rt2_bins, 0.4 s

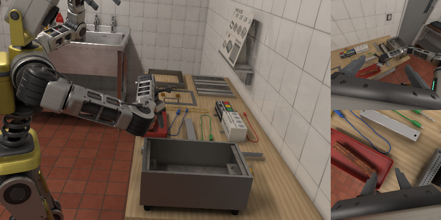R 525 -15 77, 33 9 -94, 27 -96 0, 50. L 344 133 539, 46 -69 -55, -87 -48 -12, 110. Base. Camera -10 -1084 657, 43 81 -40, 90 -44 8

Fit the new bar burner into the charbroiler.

0 110 74 128 129 128 46 140 128 128 128 128 128 128 0 128 128 128
